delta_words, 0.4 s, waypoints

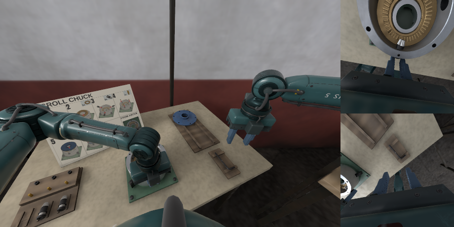R 240 322 269, 0 100 0, 99 0 -12, 46. L -58 433 181, 1 100 0, 93 -1 38, 14. Base. Camera 524, 0 60 80, 100 0 0

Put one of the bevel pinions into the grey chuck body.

R left 1 tipaway 0 L left 10 up 31 near 5 tipleft 1 close 1 B500500500
